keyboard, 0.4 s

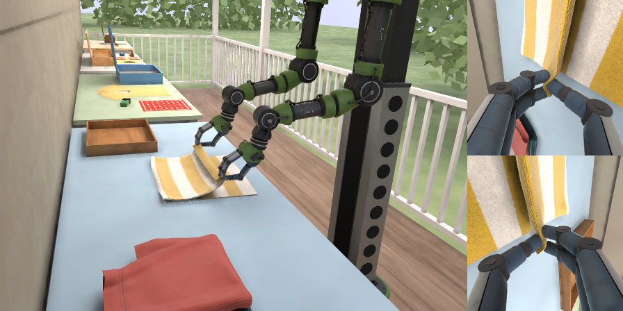R -121 520 1594, -77 60 -24, -57 -80 -18, 0, tips 0 -10 144, 12 3 146, -12 3 146. L -13 520 1251, -77 60 -24, 57 80 18, 0, tips 0 10 144, 12 -3 146, -12 -1 145. Base. Camera 598, 1 34 94, 100 -4 0

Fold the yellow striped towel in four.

R> d27 f20 w8 j1 L> d27 f21 w9 j1
